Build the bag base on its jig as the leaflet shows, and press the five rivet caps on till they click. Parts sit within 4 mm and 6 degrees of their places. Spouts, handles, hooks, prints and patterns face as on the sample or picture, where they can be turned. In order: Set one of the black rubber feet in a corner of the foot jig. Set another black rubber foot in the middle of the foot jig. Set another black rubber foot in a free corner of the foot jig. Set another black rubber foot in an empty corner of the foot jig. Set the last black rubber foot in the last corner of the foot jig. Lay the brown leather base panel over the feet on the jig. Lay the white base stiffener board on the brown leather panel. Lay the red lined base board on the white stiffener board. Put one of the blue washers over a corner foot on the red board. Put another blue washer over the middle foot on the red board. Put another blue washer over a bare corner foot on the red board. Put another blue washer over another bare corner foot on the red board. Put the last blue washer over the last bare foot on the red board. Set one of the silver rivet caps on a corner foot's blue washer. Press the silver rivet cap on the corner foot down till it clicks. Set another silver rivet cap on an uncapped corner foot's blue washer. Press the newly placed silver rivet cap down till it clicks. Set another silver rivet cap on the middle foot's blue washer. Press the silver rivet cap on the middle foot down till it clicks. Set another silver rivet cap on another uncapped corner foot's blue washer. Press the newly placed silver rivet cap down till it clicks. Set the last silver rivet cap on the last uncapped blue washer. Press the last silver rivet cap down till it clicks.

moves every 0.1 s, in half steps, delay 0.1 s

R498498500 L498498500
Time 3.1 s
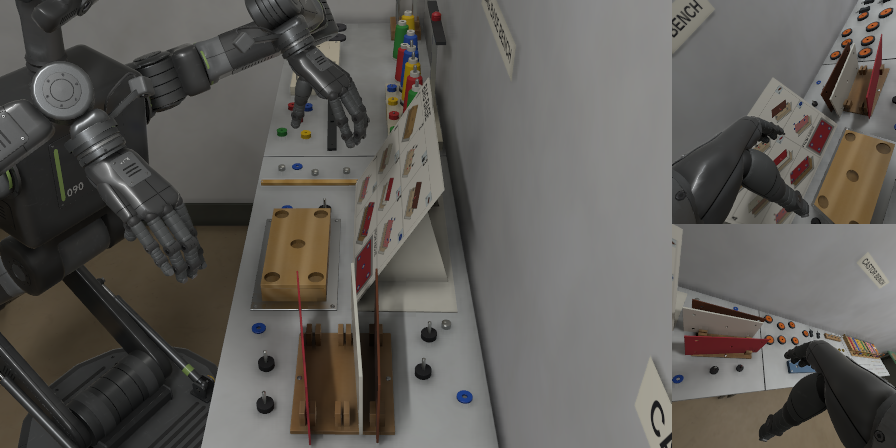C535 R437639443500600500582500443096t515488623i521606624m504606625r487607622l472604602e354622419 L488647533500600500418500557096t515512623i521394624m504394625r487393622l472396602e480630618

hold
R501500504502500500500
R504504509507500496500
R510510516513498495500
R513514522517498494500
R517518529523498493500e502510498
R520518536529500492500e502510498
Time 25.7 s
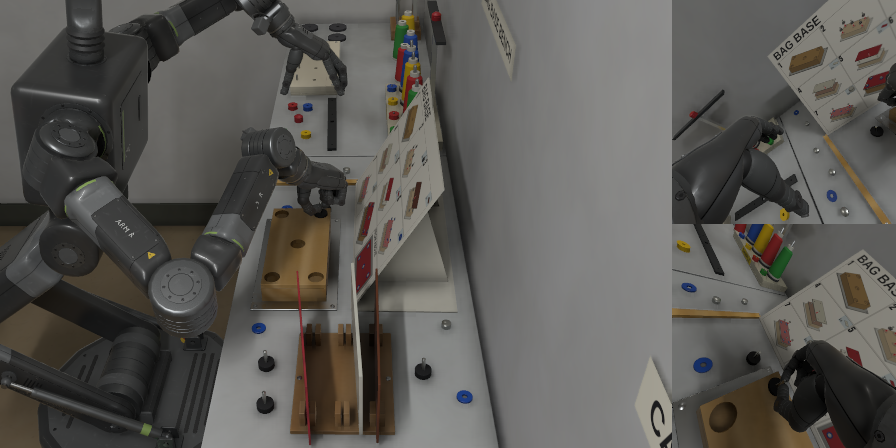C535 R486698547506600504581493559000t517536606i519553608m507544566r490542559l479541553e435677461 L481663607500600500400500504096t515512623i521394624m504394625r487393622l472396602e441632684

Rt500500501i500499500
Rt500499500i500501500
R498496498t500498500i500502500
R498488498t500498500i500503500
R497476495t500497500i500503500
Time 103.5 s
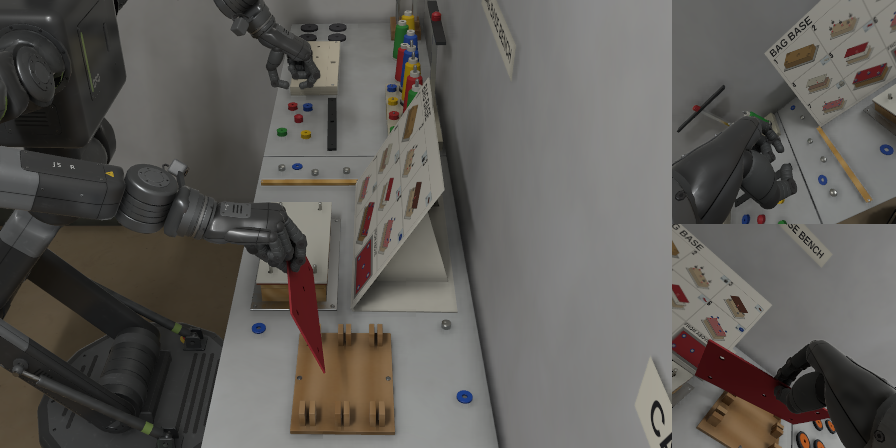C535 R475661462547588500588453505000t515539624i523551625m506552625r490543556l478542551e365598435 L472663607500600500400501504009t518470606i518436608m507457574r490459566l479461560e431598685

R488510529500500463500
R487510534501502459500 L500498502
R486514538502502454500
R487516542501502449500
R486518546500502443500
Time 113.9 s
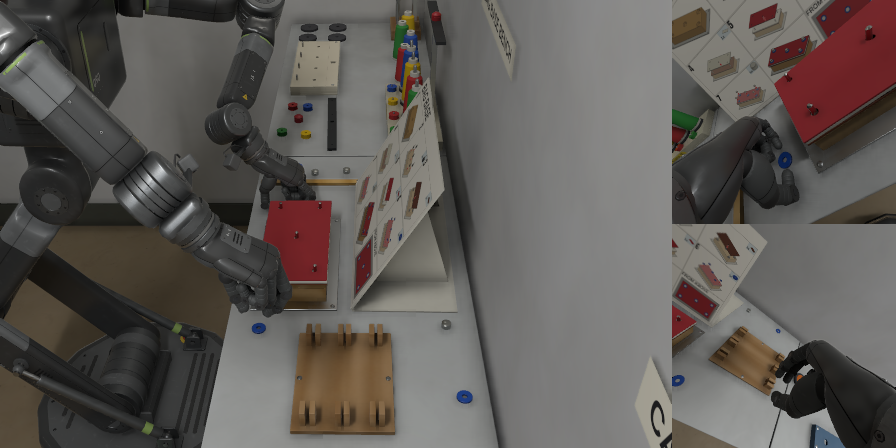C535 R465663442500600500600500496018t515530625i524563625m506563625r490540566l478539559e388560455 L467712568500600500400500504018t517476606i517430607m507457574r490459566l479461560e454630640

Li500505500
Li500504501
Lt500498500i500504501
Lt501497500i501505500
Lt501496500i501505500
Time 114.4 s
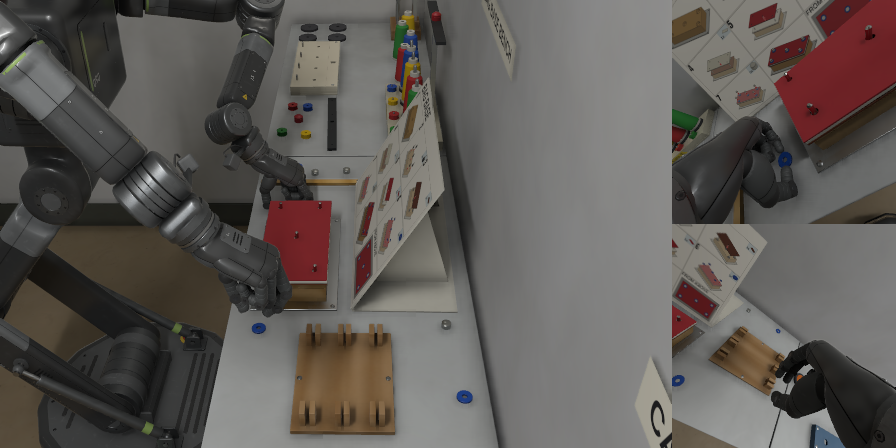C535 R465663442500600500600500496018t515530625i524563625m506563625r490540566l478539559e388560455 L467712568500600500400500504010t517472607i518437608m507457574r490459566l479461560e454630640

Lt500499499i500502499
Lt500497498i500503498m500500498r500500498l500499498
L498498500m500500497r500500497l501500497
L500486500t500496499i501505499m500500497l501500497
L500466498m500500497r500500497l501500498
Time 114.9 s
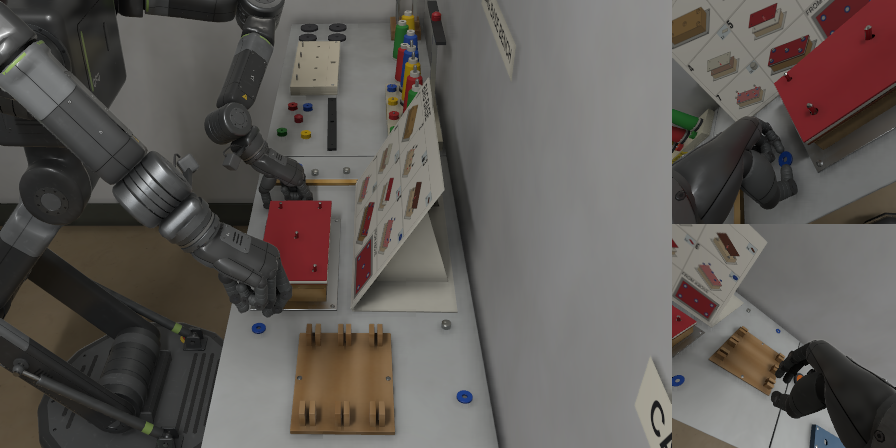C535 R465663442500600500600500496018t515530625i524563625m506563625r490540566l478539559e388560455 L467712568500600500400500504009t518471606i518437608m507456572r490459563l479461557e454630640

L500440492
L499420478t500495498i501507497m500500497r500500497l500499498e510454490
L498410455t500494497i501508496m500500497l500500498e513448464
L496410435t500493497m500500497r500500497l500500498e512452444
L494422426m500500497l500499498e508464437
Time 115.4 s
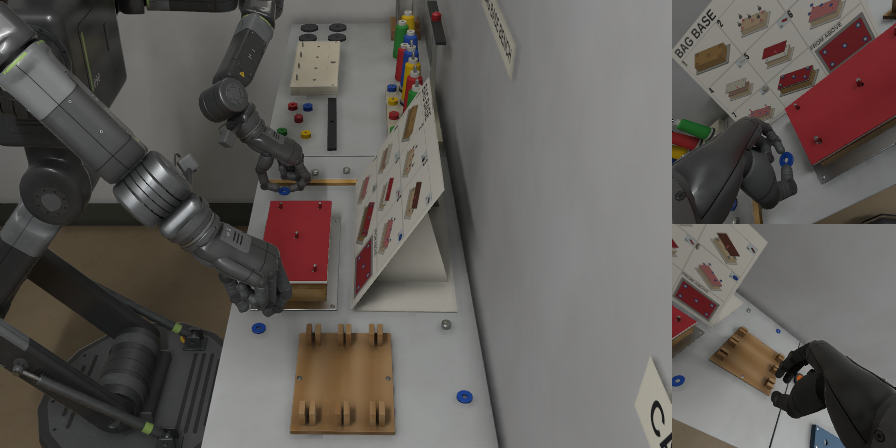C535 R465663442500600500600500496018t515530625i524563625m506563625r490540566l478539559e388560456 L467695562500600500400500504009t518471607i518438609m507456567r490460560l479460554e456622638

L495444431e505474438
L496478454m500499498r500499498l500499498
L498504480
L499510494
L500504500m500499499r499499499l500499499
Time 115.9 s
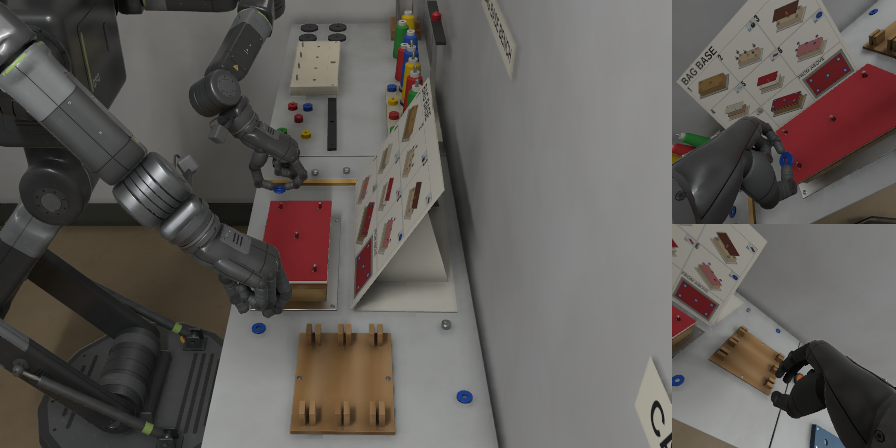C535 R465663442500600500600500496018t515530625i524563625m506563625r490540566l478539559e388560456 L466688549500600500400500504009t518471607i518438609m507455564r490459557l478459551e457617625

hold
hold
L498500502
L498512502
L499524504
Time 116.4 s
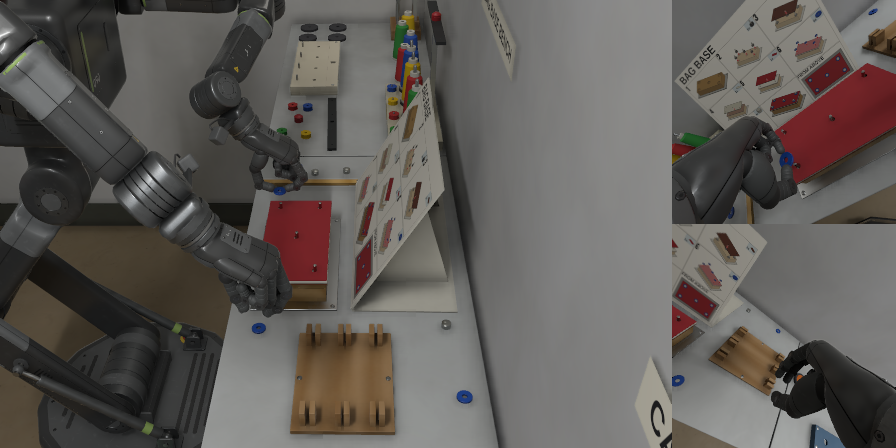C535 R465663442500600500600500496018t515530625i524563625m506563625r490540566l478539559e388560456 L466688549500600500400500504010t518471607i518438609m507455563r490458556l478458551e457617625

L499530504
L499528504
L498524502
L498518500
L498516500
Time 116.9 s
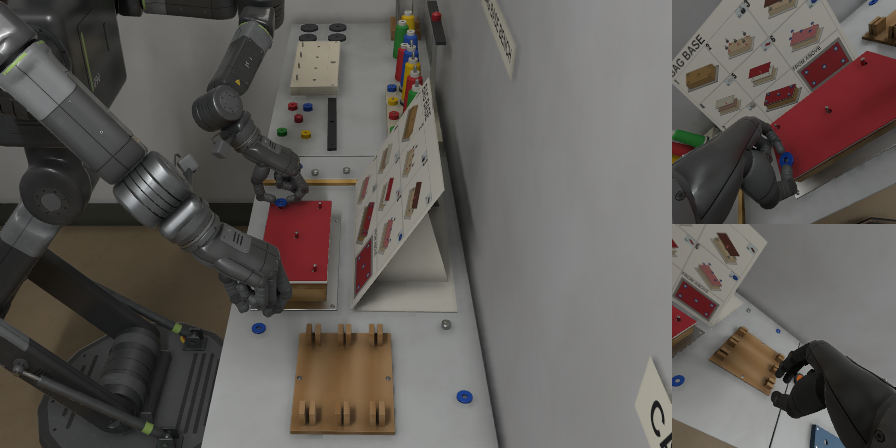C535 R465663442500600500600500496018t515530625i524563625m506563625r490540566l478539559e388560456 L466696549500600500400500504010t518471607i518438609m507455563r490458556l478458551e456623624

L498512502
L498508502
L498502502
Le501496496
hold
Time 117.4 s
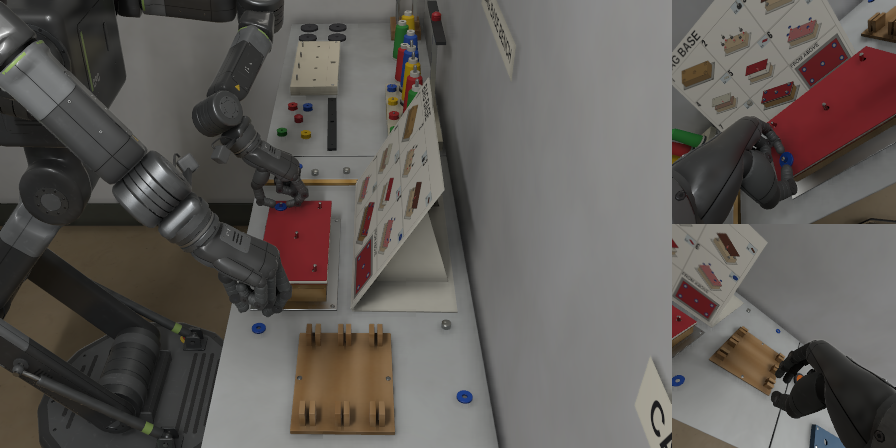C535 R464663442500600500600500496018t515530625i524563625m506563625r490540566l478539559e388560456 L466697549500600500400500504010t518471607i518438608m507455563r490458556l478458551e456623624

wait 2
Lt500496498i501504498
L498504502t500500499i500501500
L498502502t500501500i500499500
L500498502t500502500i500498500
L500484502t500503500i500497500
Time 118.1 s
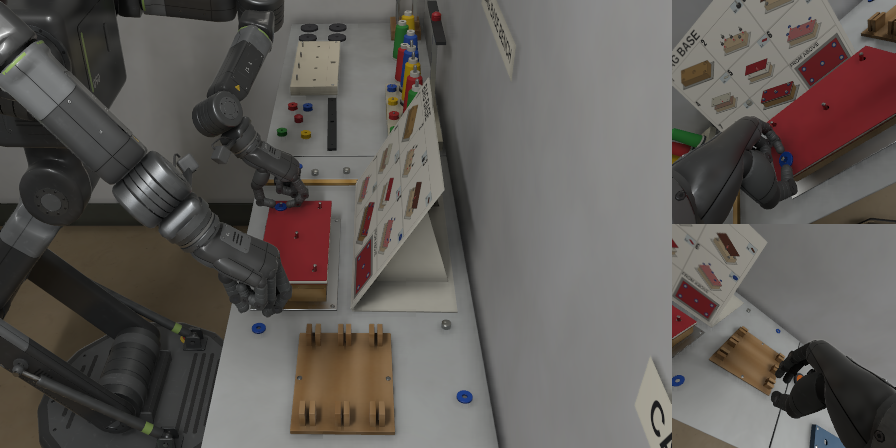C535 R464663442500600500600500496018t515530625i524563625m506563625r490540566l478539559e388560456 L466698549500600500400500504010t518471607i518437608m507455563r490458556l478458551e456623624

L500466502t500504500i500497500
L498444502t499507501i499493500m500501505r500500503l500502504
L497434503t499504500m500500506r500501504l500501503e503458505
L498440502m500500506r500501507l501502506
L498458502m500501505r500501505l501500503
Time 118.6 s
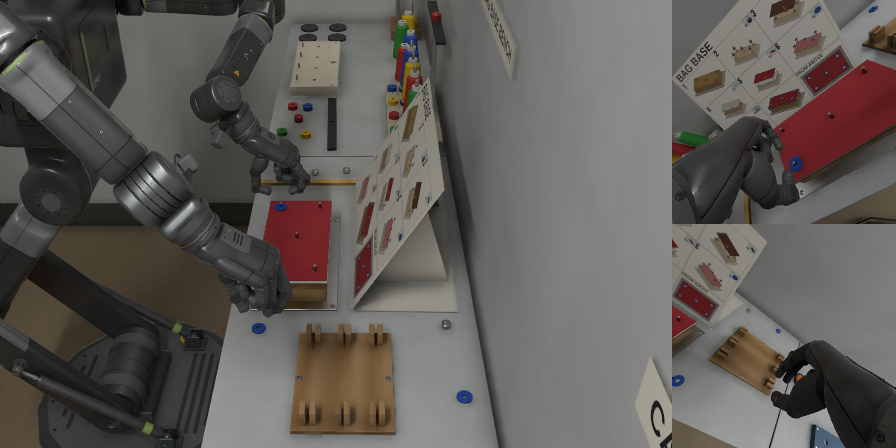C535 R465663442500600500600500496018t515530625i524563625m506563625r490540566l478539559e388560456 L466687549500600500400500504021t517478607i517429608m507455568r490459559l478460554e457616625

L498478502m500501504r500501505l500500503
L500490502m500501504r500500502l500500502
Lr500500502
hold
Ll501500501
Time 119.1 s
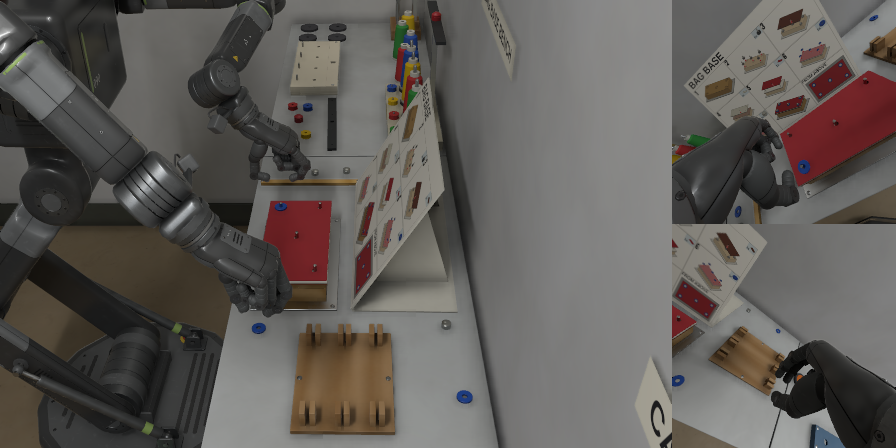C535 R465663442500600500600500496018t515530625i524563625m506563625r490540566l478539559e388560456 L466683549500600500400500504021t517478607i517428608m507456574r490460565l478460558e457614626

R499498504 L498498502
R497498507 L497498507l501501501 B500499500
R498498509 L496498511 B501497500
R496496511 L497498513 B501495500
R497498515 L497500513 B501493500
R496498519 L496498517 B502491500
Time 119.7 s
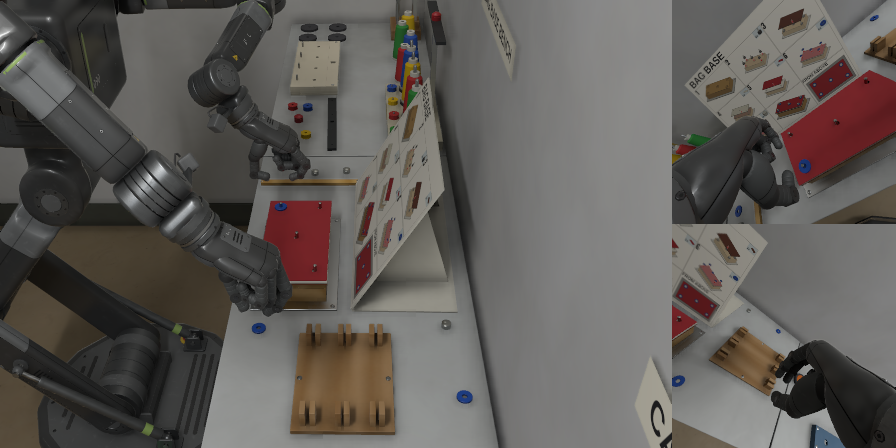C535 R465663442500600500600500496018t515530625i524563625m506563625r490540566l478539559e388559455 L466683550500600500400500504021t517478607i517428608m507456574r490460566l479461560e457614626

R495498522 L495498522 B502490500
R495498526 L496498528 B502489500
R494498530 L494500530 B503488500
R493496532 L495498532e498494527 B503487500
R495498532 L495498532e497490525 B503486500
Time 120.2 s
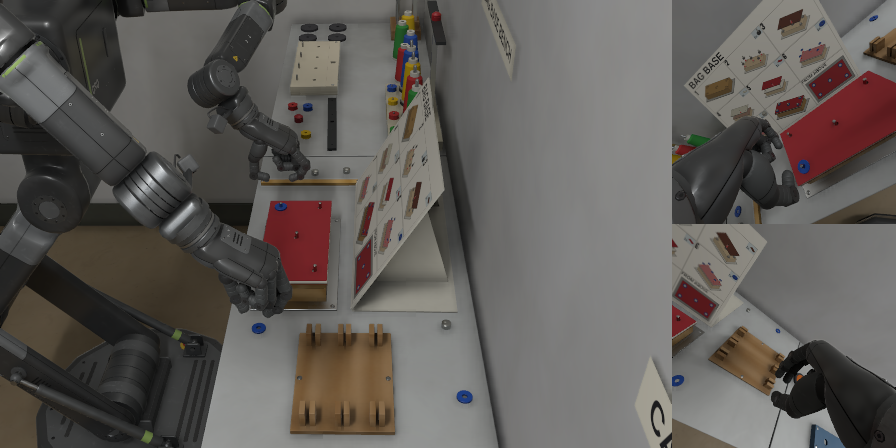C535 R465663442500600500600500496018t515530625i524563625m506563625r490540566l478539559e389558451 L466683549500600500400500504021t517478607i517428608m507456574r490460566l479461560e458614625

R493498532 L493498532 B503486500
R493498534 L491500535 B503485500
R492496539 L492498537 B503484500
R492496537 L494498536 B504484500
R494498536 L493498534 B504485500
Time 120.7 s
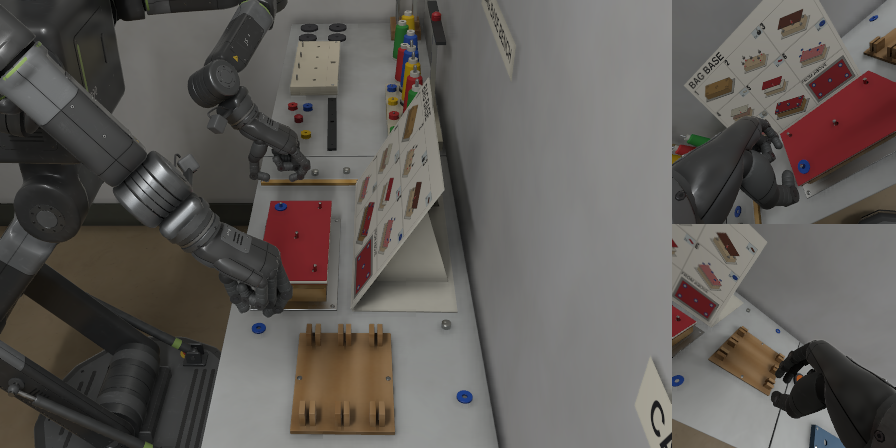C535 R464663442500600500600500496018t515530625i524563625m506563625r490540566l478539559e391555443 L466683549500600500400500504021t517478607i517428608m507456574r490460566l479461560e458613625

R494498536 L494498536 B503485500
R494498536 L494500536 B503484500
R491496535 L491498535e493494532 B503485500
R493498532 L493498532e492490530 B503486500
R495498532 L495498532 B503487500
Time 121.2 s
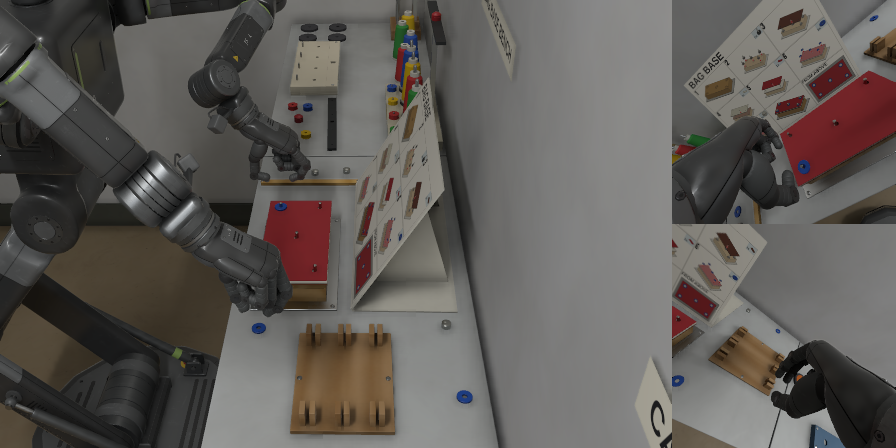C535 R465663442500600500600500496018t515530625i524563625m506563625r490540566l478539559e392554438 L466683549500600500400500504021t517478607i517428608m507456574r490460566l479461560e458613625

R494498530 L494500530 B503488500
R495498526 L495500526 B503489500
R495498524 L495498524 B502490500
R494498520 L496498519 B502492500
R496498517 L495498515 B501494500
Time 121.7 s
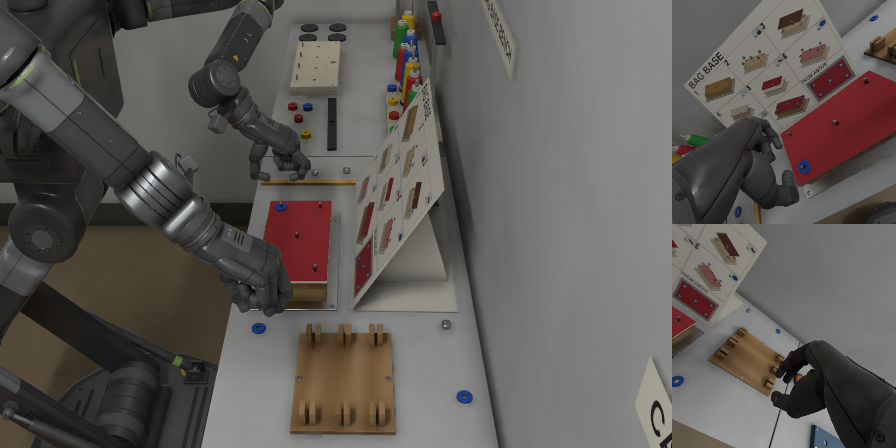C535 R465663442500600500600500496018t515530625i524563625m506563625r490540566l478539559e395553433 L466683549500600500400500504021t517478607i517428608m507456574r490460566l479461560e457612625

R497496515 L497498513 B501495500
L498498511 B501496500
R497498505 L497498507
hold
R499498504
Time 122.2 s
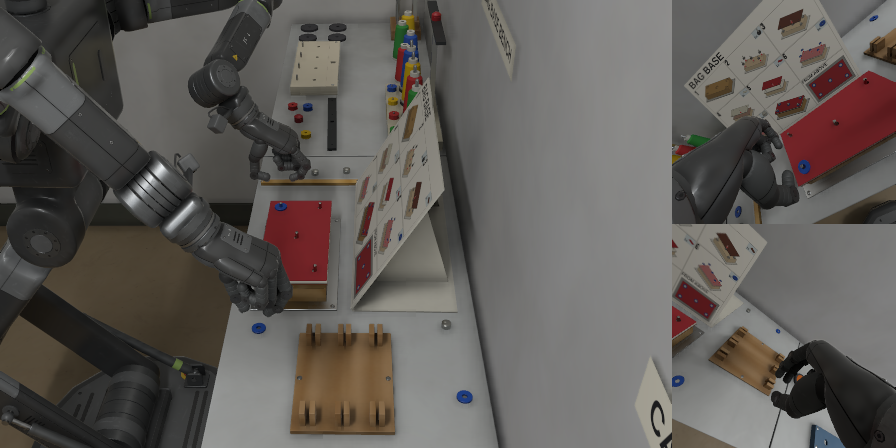C535 R465663442500600500600500496018t515530625i524563625m506563625r490540566l478539559e395552431 L466683549500600500400500504021t517478607i517428608m507456574r490460566l479461560e457612625

hold
hold
hold
L500492510
L501490524500502500500
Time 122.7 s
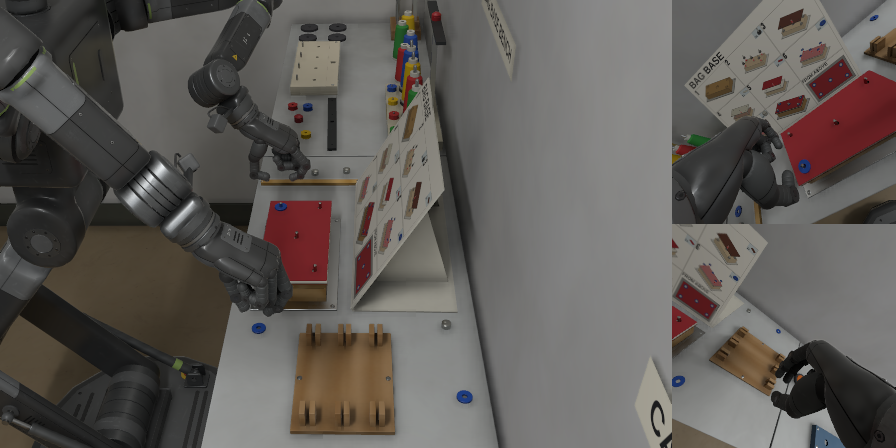C535 R465663442500600500600500496018t515530625i524563625m506563625r490540566l478539559e396552431 L466682550500600500400500504021t517478607i517428608m507456574r490460566l479461560e456611625

L504502554500514500500
L506520581500530500500
L507534597500544500500e414496630
L508538599498554500500e398492621
L507540595498560500500e386504614
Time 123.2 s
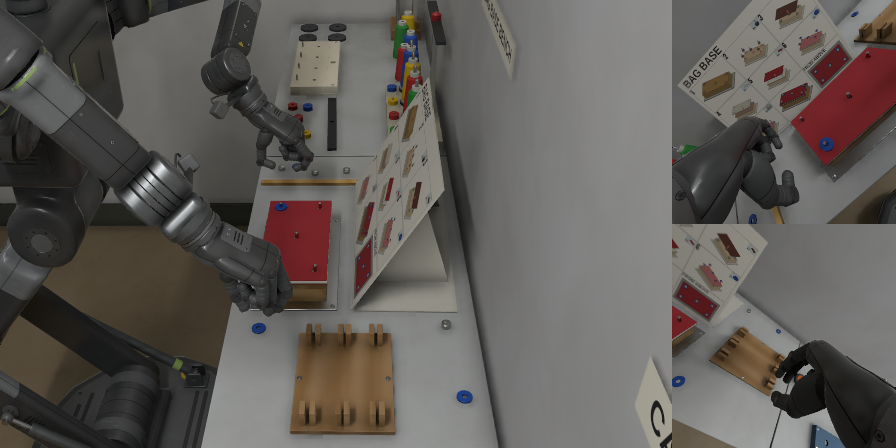C535 R465663443500600500600500496018t515530625i524563625m506563625r490540566l478539559e396552431 L468687566500600500404500527021t517478607i517428608m507456574r490460566l479461560e445611644

L505538587500560500500e390514594
L505540585500560500500e403510571
L508536580500558500500
L508526566498546498500
L507518548500534498500
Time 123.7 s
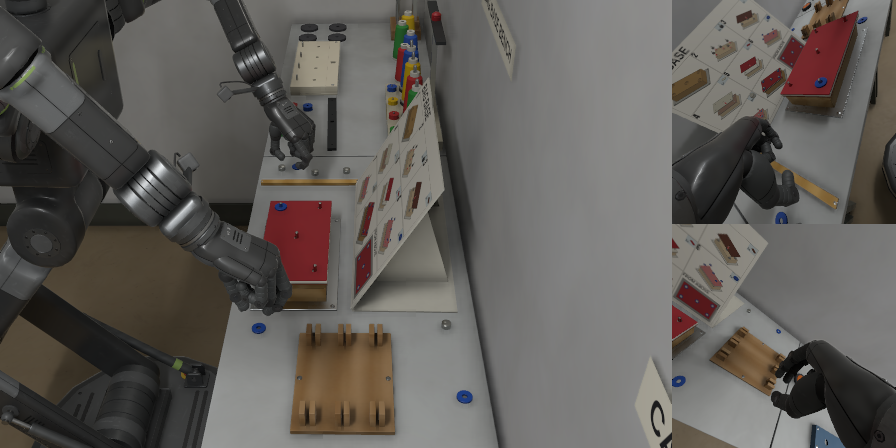C535 R464663443500600500600500496018t515530625i524563625m506563625r490540566l478539559e395552431 L469697590500600500431500572021t517478607i517428608m507456574r490460566l479461560e420609666

L503518540500526500500
L504516538500524500500e503474495
L505516540500522500500e496486501
L507522548502522500500e483520514
L506528562502520500500e460548521
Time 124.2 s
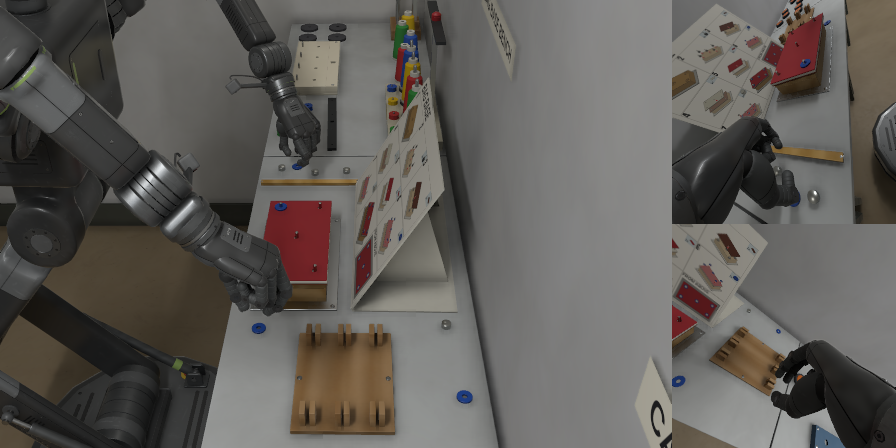C535 R465663442500600500600500496018t515530625i524563625m506563625r490540566l478539559e395552431 L470701599500600500446500584021t517478607i517428608m507456574r490460566l479461560e419605666

L503526561500516500500e458552522
L502516545e467532516
L501508524
L500504508500502500500
hold
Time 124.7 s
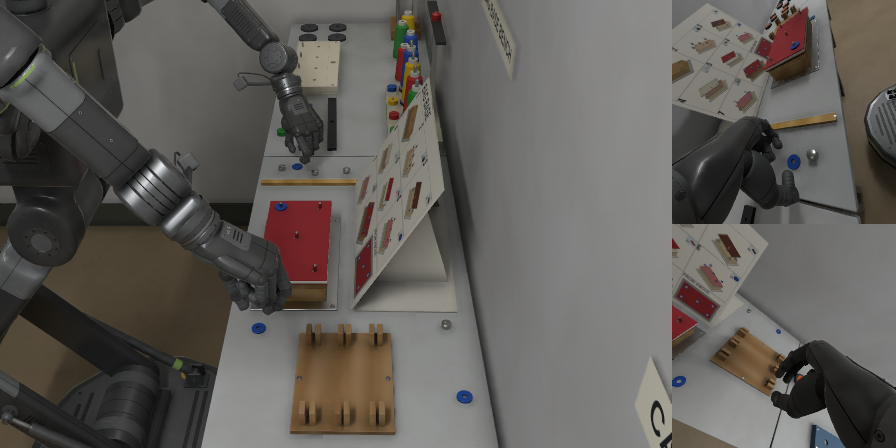C535 R465663443500600500600500496018t515530625i524563625m506563625r490540566l478539559e396552431 L471706610500600500453500588021t517478607i517428608m507456574r490460566l479461560e412614670

hold
hold
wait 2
L502498498
L503498497
hold
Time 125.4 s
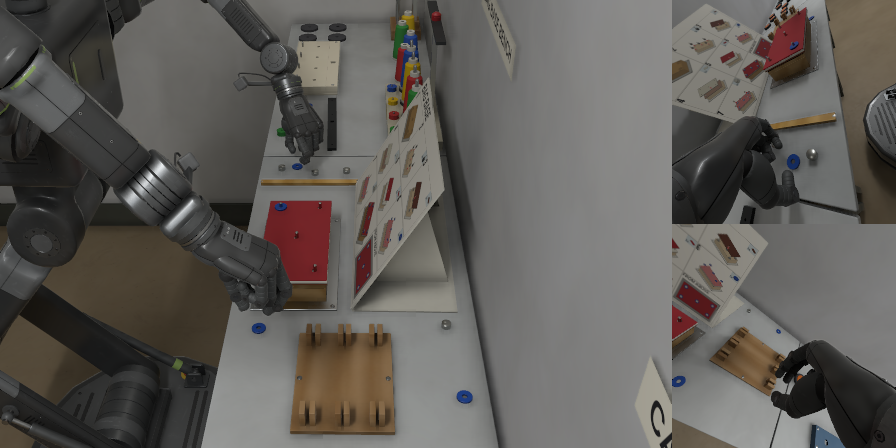C535 R465663443500600500600500496018t515530625i524563625m506563625r490540566l478539559e396552431 L471706610500600500454500589021t517478607i517428608m507456574r490460566l479461560e412614670

hold
hold
L498512498
L495524497e500516500
L496532499e505524497
L498528500e503520497
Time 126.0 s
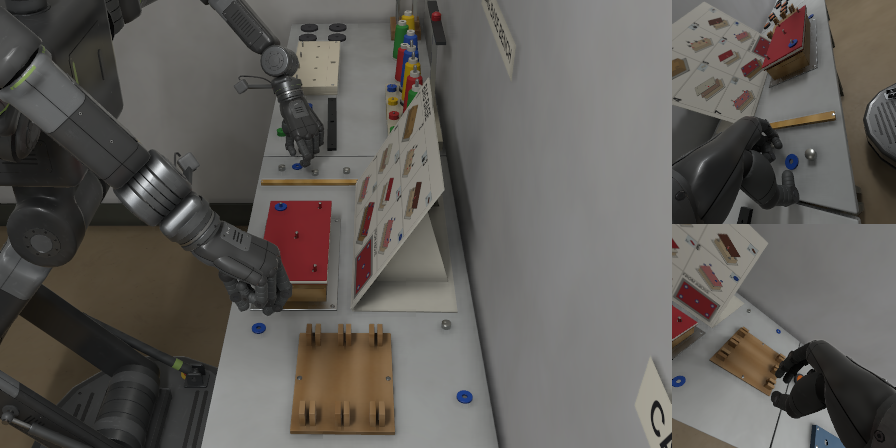C535 R465663443500600500600500496018t515530625i524563625m506563625r490540566l478539559e396552431 L471709609500600500454500589021t517478607i517428608m507456574r490460566l479461560e413615670

L500518500e505512497
Le500504500
R500500500
L498502500
hold
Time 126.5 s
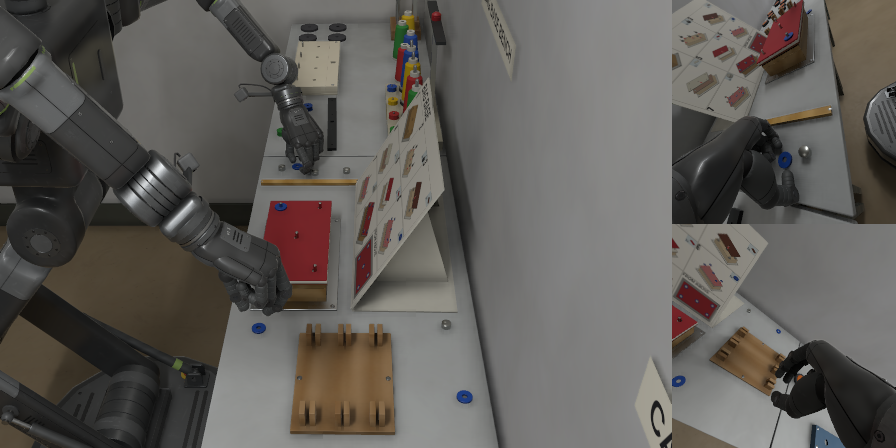C535 R465663443500600500600500496018t515530625i524563625m506563625r490540566l478539559e396553431 L471712609500600500454501589020t516478607i517429607m507456574r490460566l479461560e413618669

Lt501495500i501505501
hold
hold
Lt500498500i500505500
Lt500498500i500505500
Lt500498500i500505500
